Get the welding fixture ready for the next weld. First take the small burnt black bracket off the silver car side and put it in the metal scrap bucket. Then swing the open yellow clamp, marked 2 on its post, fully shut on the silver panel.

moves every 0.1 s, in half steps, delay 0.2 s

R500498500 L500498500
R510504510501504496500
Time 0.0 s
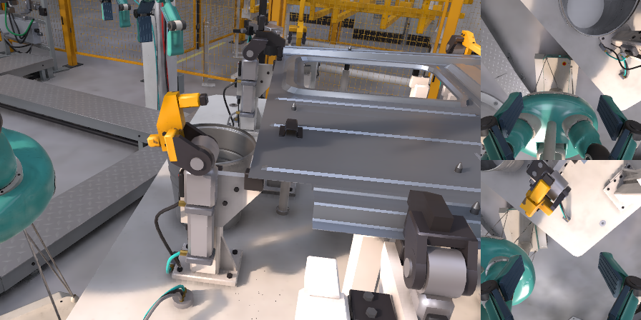C527 R465542433500600500560500420096e397506422 L421551531500600500560500420096e352511534

R524514530502510492500
R540526550503516488500
R556536563503520484500
R562540571506524483500
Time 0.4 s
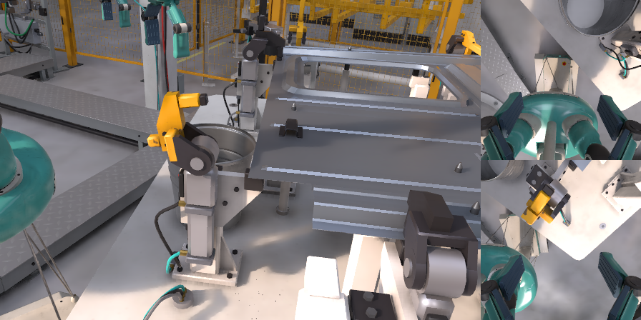C527 R469545438504600501556498417096e398506422 L421551531500600500560500420096e352511534

R564542573506524481500
R564544571506524481500
R562544573506524481500
R562544573506524481500
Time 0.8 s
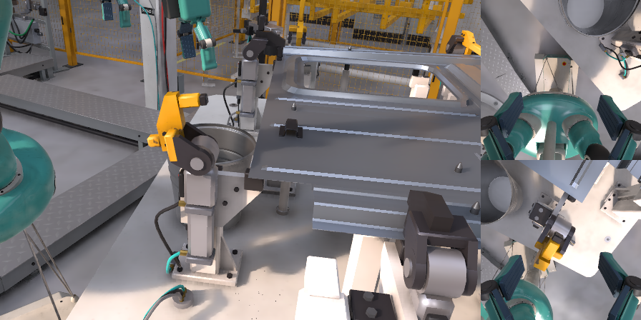C527 R482554453517599502541495409096e405508427 L421551531500600500560500420096e352511534

R562546571506522481500
R562546571504522480500
R562546571504524480500
R562548571506522481500
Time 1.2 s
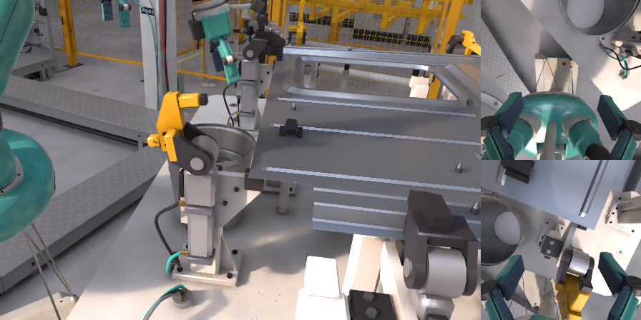C527 R496564468529596501524494403096e413511434 L421551531500600500560500420096e352511534

R563550569506522483500
R563548569506522483500
R561550569504522482500
R559550568504520482500
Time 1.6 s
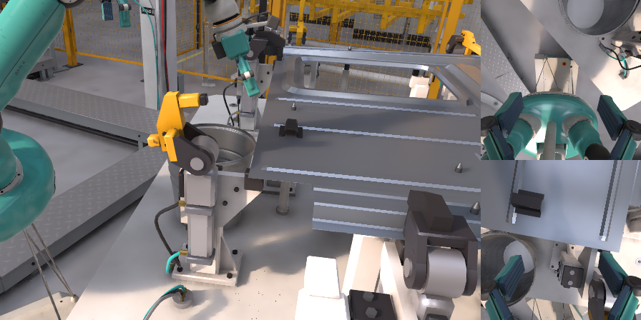C527 R509575483541591498506495400096e423517445 L421551531500600500560500420096e352511534

R559550566504520482500
R551544556503518484500
R538534543503512488500
R522518523502508492500
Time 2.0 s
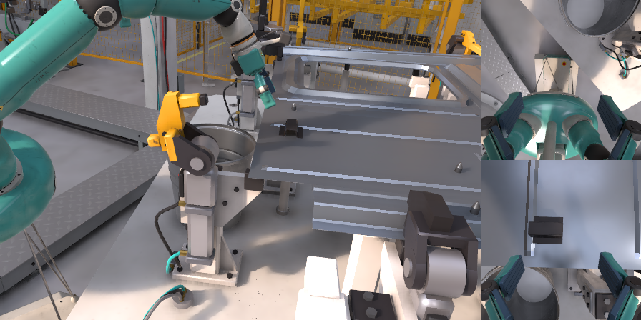C527 R522587498550586494491498400096e433529459 L421551531500600500560500420096e352511534

R508504508 L497496497
hold
hold
hold
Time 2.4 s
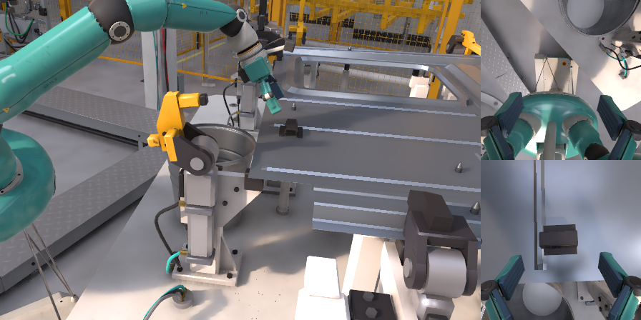C527 R526591503553584492486499401096e436537466 L421551531500600500560500420096e352511534

hold
hold
R499494496
hold
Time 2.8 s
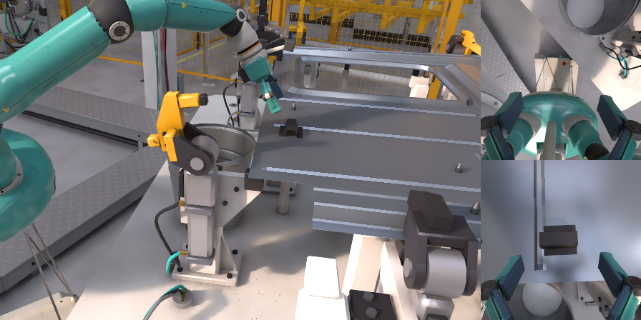C527 R526591503554584492486499401096e436537466 L421551531500600500560500420096e352511534

hold
hold
R513512499500500498500
R525530497500498498500
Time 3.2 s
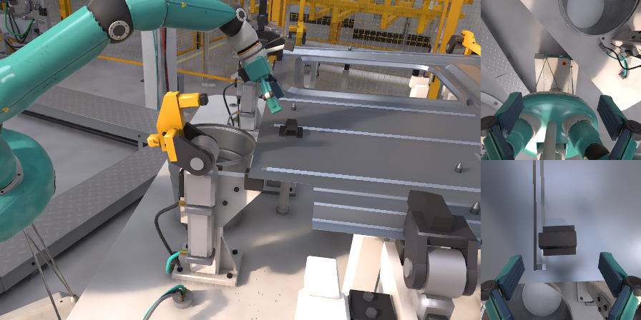C527 R526590502554584492486499401096e436536465 L421551531500600500560500420096e352511534

R531542497500498498500
R531542499
R527536498500498498500
R523530499
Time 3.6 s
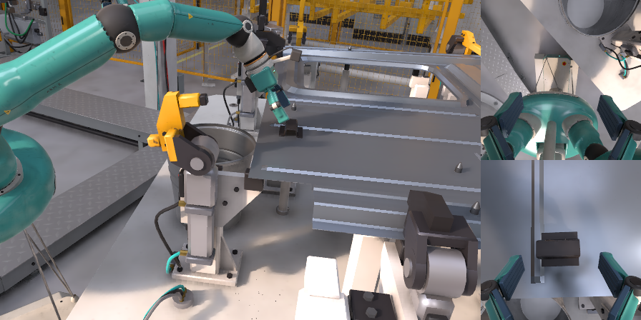C527 R531597502554584492486500401096e439541466 L421551531500600500560500420096e352511534

R515516499500500498500
hold
hold
R498496500500500500460
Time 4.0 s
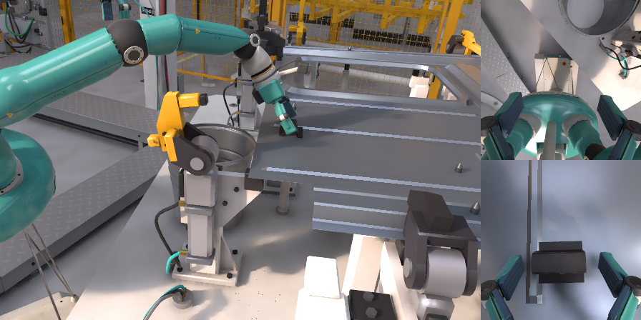C527 R536603502555583493487500401096e442548468 L421551531500600500560500420096e352511534

R498496500500500500460
R498498500500500500460
hold
R498496500500500500460
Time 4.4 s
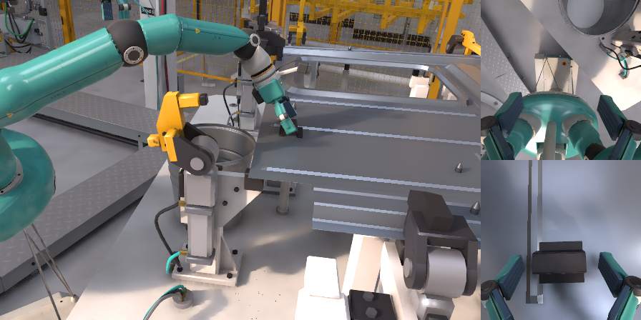C527 R536603502555583493487500401093e442548468 L421551531500600500560500420096e352511534

R498496498500500500460
R500498498500500500490
R500498498500500500490
R498494500500500500490
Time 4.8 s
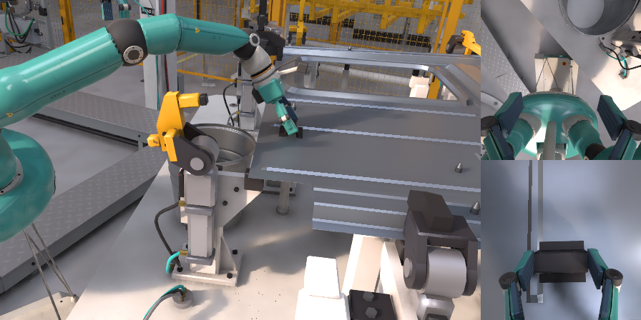C527 R536603502555583493487500401069e442548468 L421551531500600500560500420096e352511534

R494472501
R487448501
R479440502
R473450500
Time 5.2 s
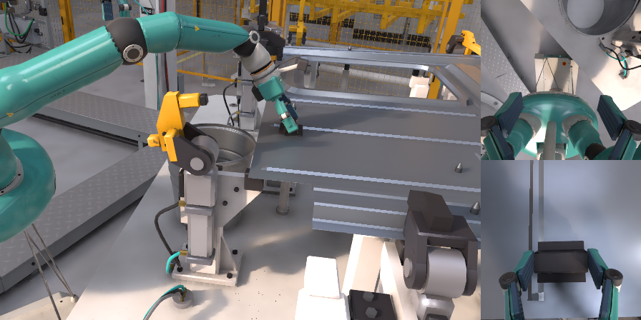C527 R535600502555583493487500401069e442547468 L421551531500600500560500420096e352511534

R482470500
hold
R498496500
hold
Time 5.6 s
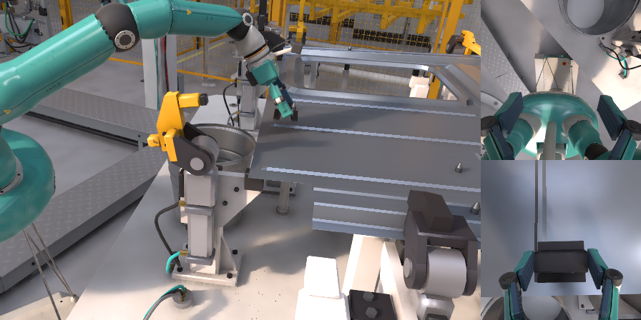C527 R531591502555583493487500401069e439541467 L421551531500600500560500420096e352511534

hold
R498496500
hold
hold
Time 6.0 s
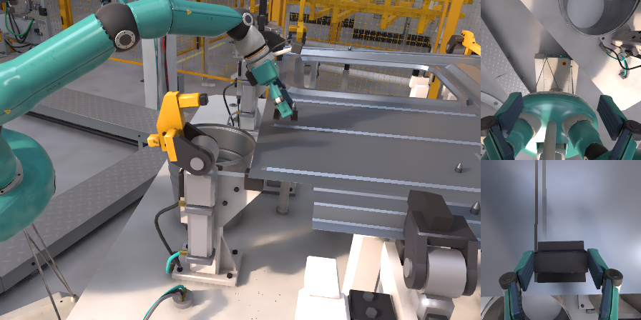C527 R531592502555583493487500401069e439541467 L421551531500600500560500420096e352511534

R498496502
hold
hold
hold
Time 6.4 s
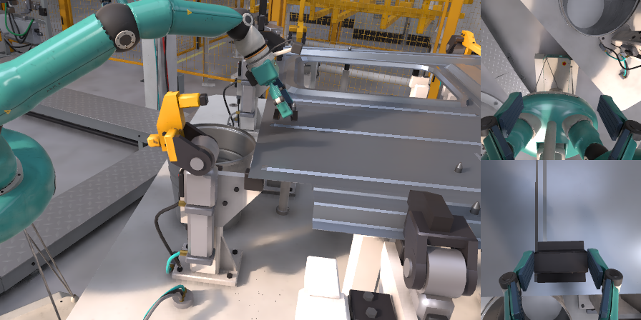C527 R531592502555583493487500401069e439541467 L421551531500600500560500420096e352511534

R478498516501500504500
R455500535500500508500
R433500555501500513500
R420502565503500515500
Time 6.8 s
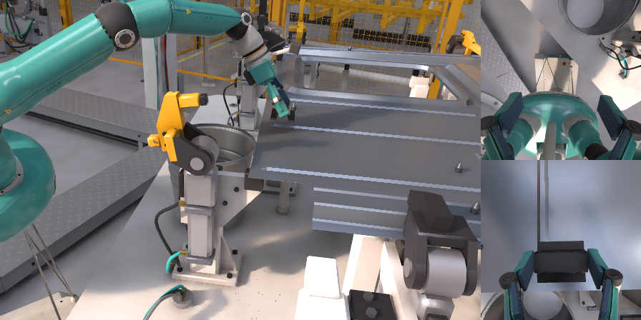C527 R528592505554584493487500401069e438540467 L421551531500600500560500420096e352511534

R416502568502500517500
R416506568502500517500
R418518568500500516500
R422534565500500516500
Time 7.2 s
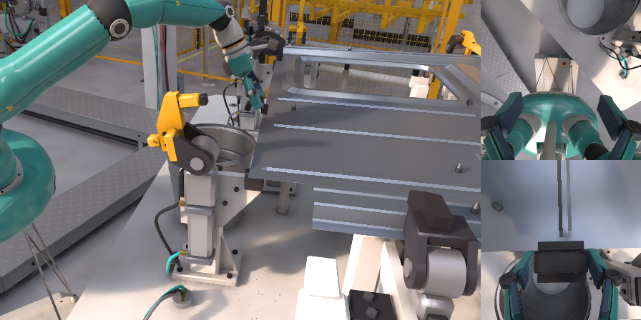C527 R512593519544590494487500401069e434537473 L421551531500600500560500420096e352511534

R433556553501500515500
R448576540502500511500
R468592524503500507500
R483598513
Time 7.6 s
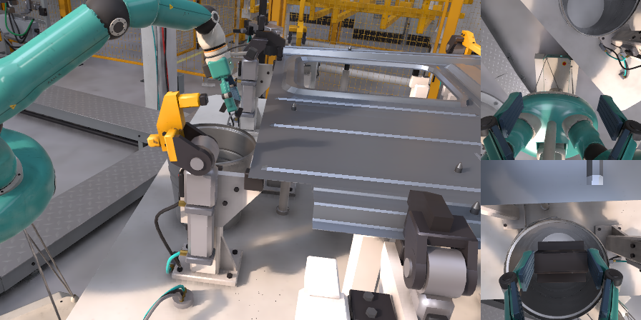C527 R497603532534594495487499401069e430538480 L421551531500600500560500420096e352511534

R493602505
R498604500
R498604498
R498604498
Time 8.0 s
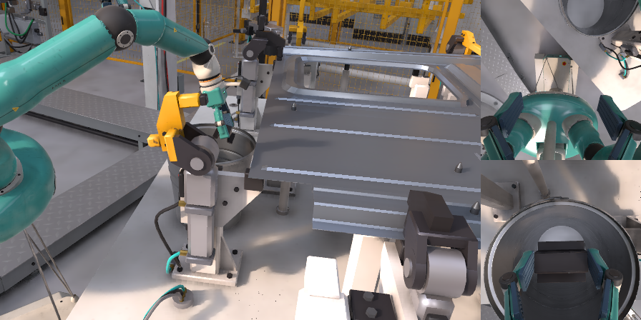C527 R493626534532595495487500401069e432544483 L421551531500600500560500420096e352511534

R498604500
R500602500
R500602500
R498604500
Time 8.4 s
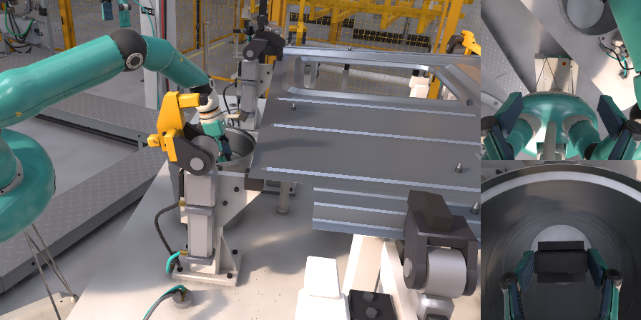C527 R493649534532595495487500401069e436556487 L421551531500600500560500420096e352511534

R498604498
R500600500
R500590500
R500576500
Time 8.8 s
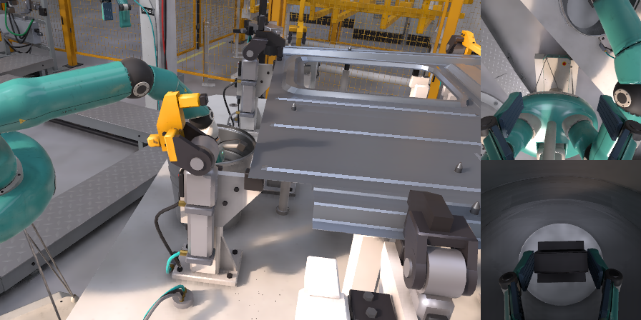C527 R493673534532595495487500401069e439573490 L421551531500600500560500420096e352511534

R500556500
R500538500500500500516
R500516500
hold
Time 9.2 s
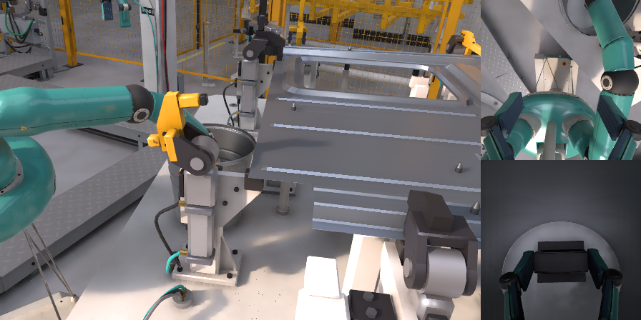C527 R493688534532595495487500401069e438590492 L421551531500600500560500420096e352511534

hold
hold
hold
R498470500
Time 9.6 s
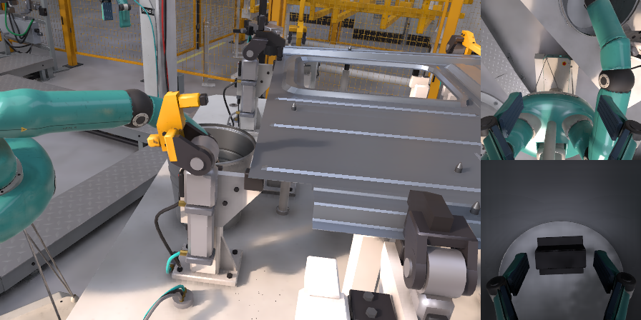C527 R493690534532595495487499401085e437593492 L421551531500600500560500420096e352511534

R498438500
R500410500
R498396498
R498388498500500500500
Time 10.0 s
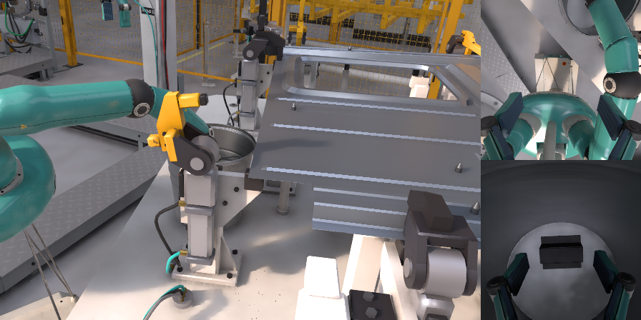C527 R493682534532595496487500401085e438586492 L421551531500600500560500420096e352511534

R498388500
R498388500
R498388500
R497388493
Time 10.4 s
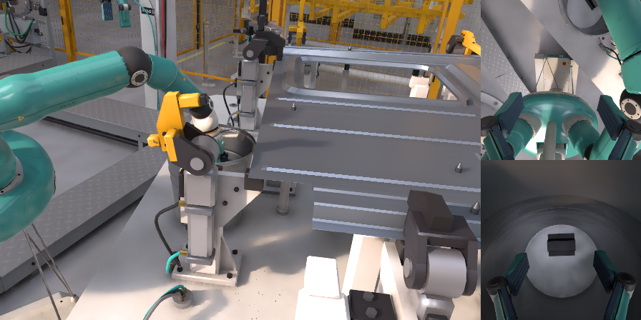C527 R493658534533594496487500401085e438566489 L421551531500600500560500420096e352511534

R494388489
R489390483500500500500
R485392476500500500480
R481394467498500498500
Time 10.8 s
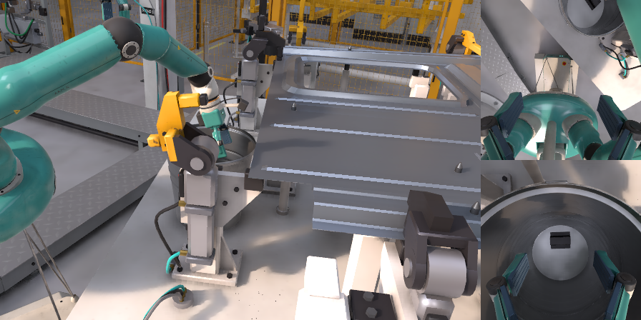C527 R493635533533594496487500401085e435550484 L421551531500600500560500420096e352511534

R476398460
R469404452498500498500
R467408446499502496500
R465414437
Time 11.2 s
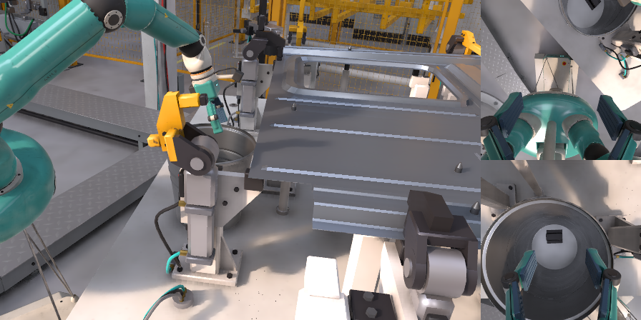C527 R488613526534594496488500401065e429533475 L421551531500600500560500420096e352511534

R462420432498500498500
R460424430499500496500
R458426429499500496500
R457426427499502496500
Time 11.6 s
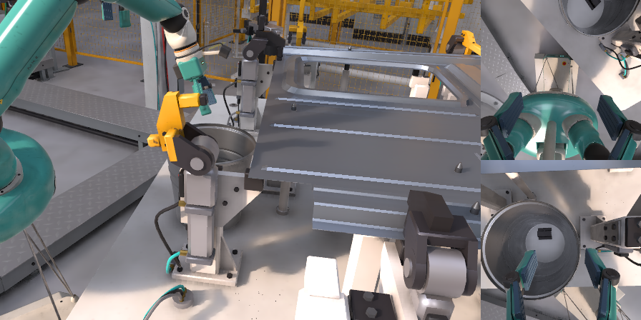C527 R480595512537593496487500401065e421518461 L421551531500600500560500420096e352511534

R457426427499502496500
R458426427497500495500
R458428427497500495500
R459430424
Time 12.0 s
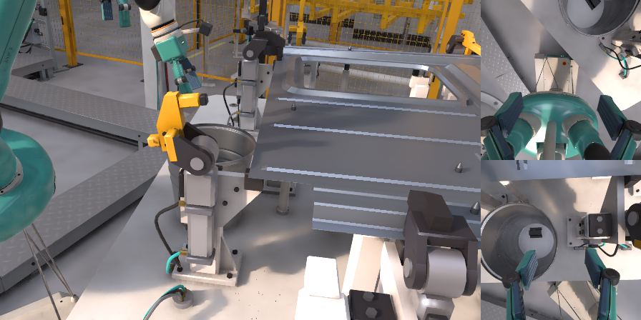C527 R471580497541591495487501401065e409508445 L421551531500600500560500420096e352511534

R462434420499502496500
R466440413499502496500
R469446407497500495500
R477460401497500495500
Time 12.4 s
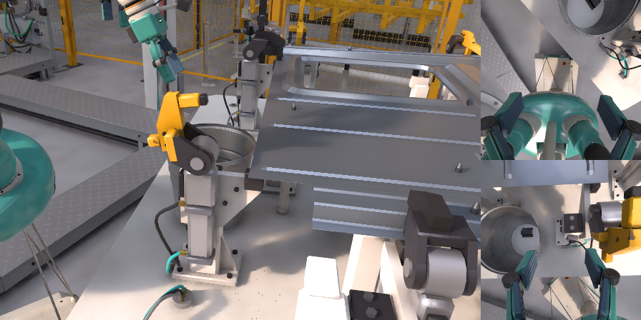C527 R462565480545589495487501401065e396504428 L421551531500600500560500420096e352511534

R484478402499502496500
R499512422499502496500
R513544448
R524562475498500498500
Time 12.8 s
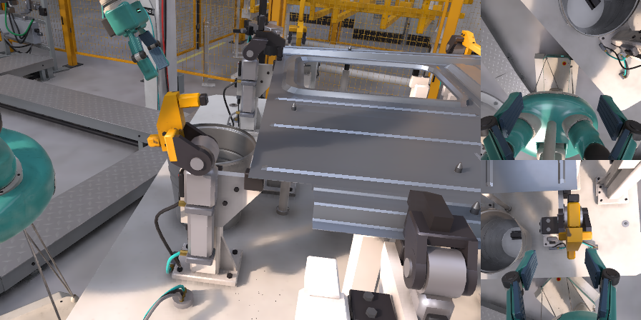C527 R458559460548588494487501401065e382505412 L421551531500600500560500420096e352511534

R525566489
R522560494
R517546498
R510524500
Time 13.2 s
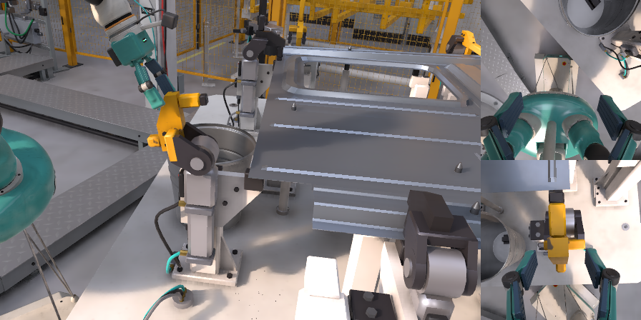C527 R462573454549587494487500401065e380505413 L421551531500600500560500420096e352511534

R502508500
hold
hold
R500496500500500498460
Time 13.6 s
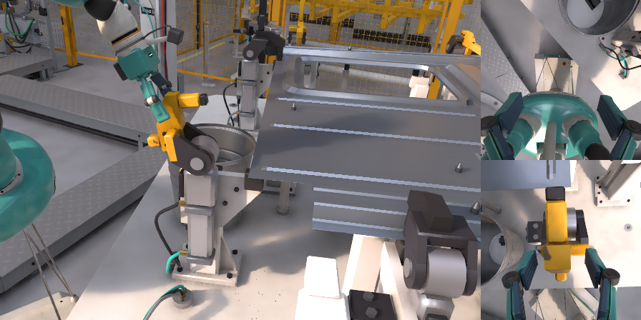C527 R464578454549587494487500401065e383504415 L421551531500600500560500420096e352511534

R500496500500500500460
R500498500500500500460
hold
R500498498500500500460
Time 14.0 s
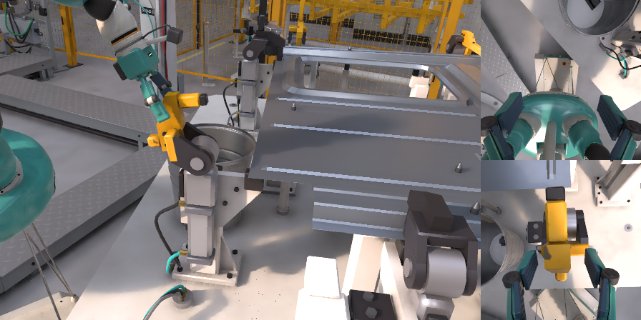C527 R464578454549587494487500401061e382504415 L421551531500600500560500420096e352511534

R498498498500500500460
R498498500500500500470
hold
R499496494
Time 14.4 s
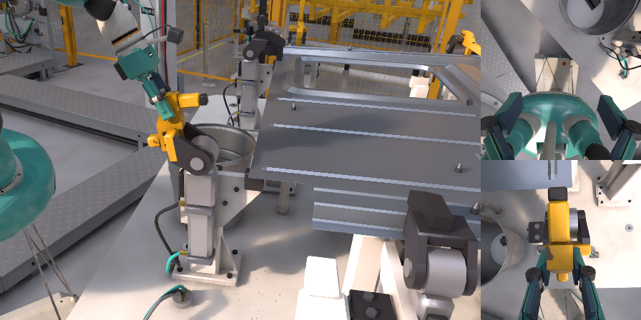C527 R464578455550587494487501401026e383504415 L421551531500600500560500420096e352511534

R510490494499502504500
R524482493500502508500
R545472491501502515500
R564468487501502515500
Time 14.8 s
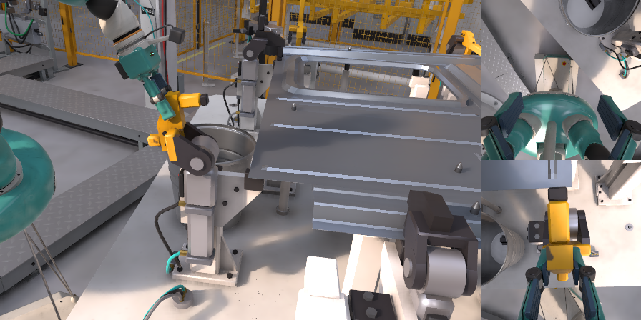C527 R465577455547588494487501401026e383504416 L421551531500600500560500420096e352511534

R581470485501500513500
R592480483503500513500
R596494484503500515500
R596506484503500515500
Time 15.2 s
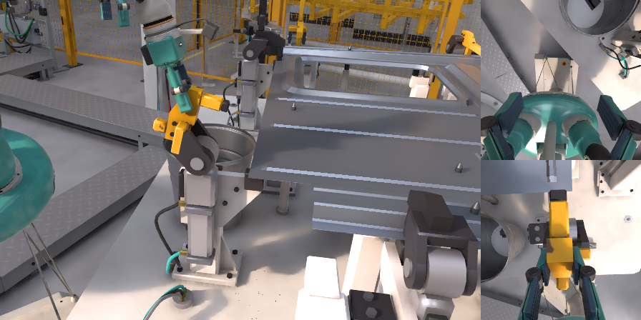C527 R476572453531595496486500401025e394505422 L421551531500600500560500420096e352511534

R592520483501500515500
R585530484499500514500
R575538486501500515500
R564542487502500511500
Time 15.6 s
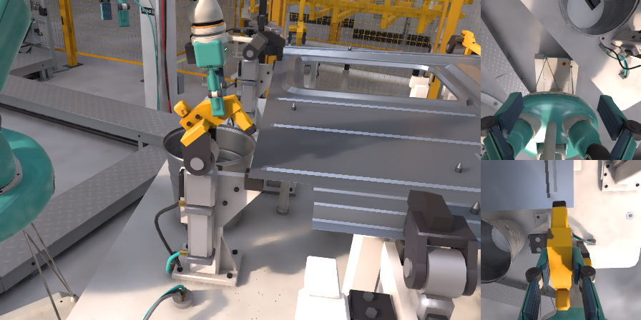C527 R492574451514599498486500401025e414512429 L421551531500600500560500420096e352511534

R552542489498502508500
R541538491501500506500
R535534491501500506500
R528532492499500504500
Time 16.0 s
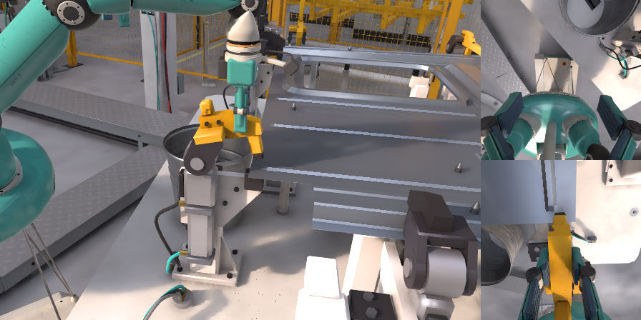C527 R503582450501600500486500401025e430525435 L421551531500600500560500420096e352511534

R520520492
hold
R510502494
hold
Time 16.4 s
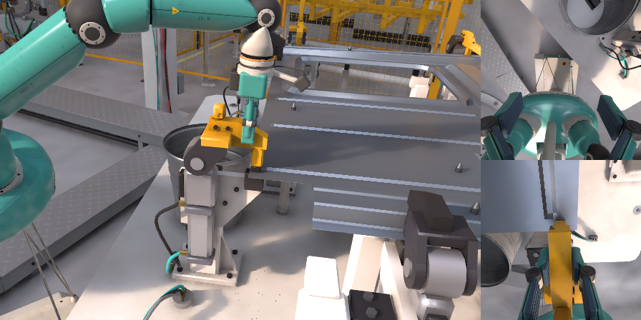C527 R506587449496600501486501401026e437532437 L421551531500600500560500420096e352511534

R510502494499500496520
hold
hold
hold
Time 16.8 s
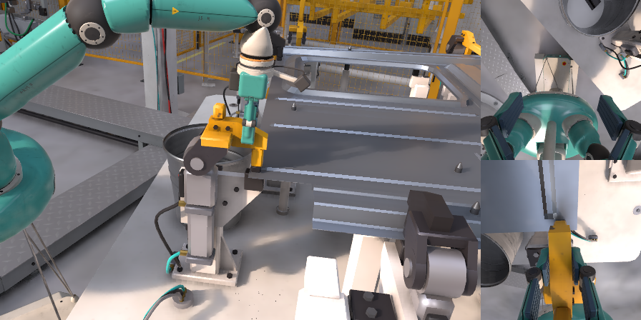C527 R506587449496600501486501401026e438533437 L421551531500600500560500420096e352511534

hold
hold
R500492500498500500540
R500470500499500496540
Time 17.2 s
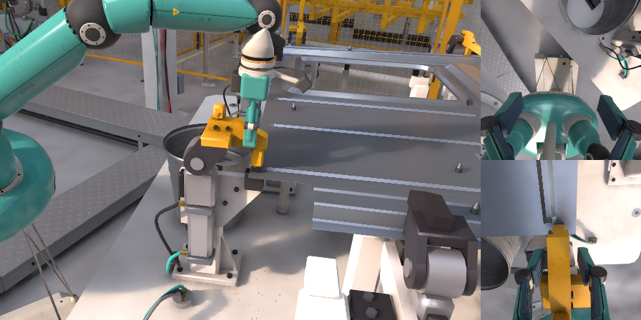C527 R507587449498600501486500401046e438532437 L421551531500600500560500420096e352511534

R496440501500500492540
R486412499499500487534
R478398497497500485500
R466394497498500483500
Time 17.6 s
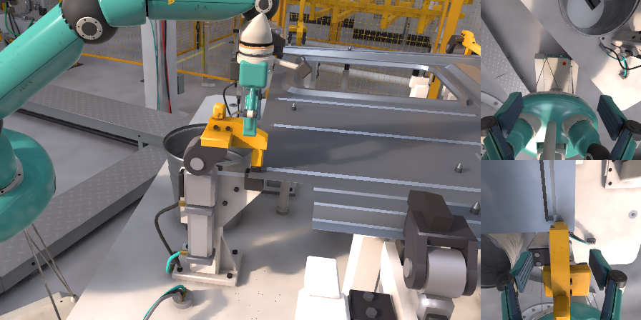C527 R507579449502600500486500401082e436530437 L421551531500600500560500420096e352511534

R458402497498500483500
R460420495499500485500
R470444498500500490500
R484472499
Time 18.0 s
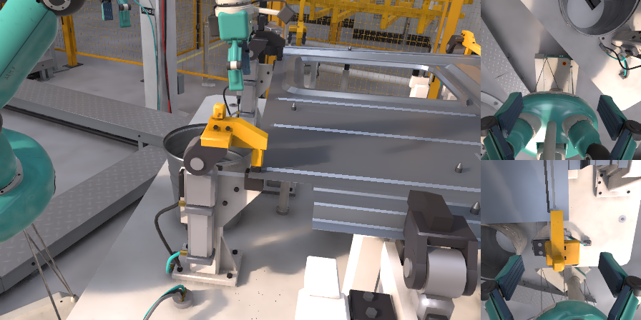C527 R499558448515599498486500401096e424519435 L421551531500600500560500420096e352511534

R496490499
hold
hold
hold
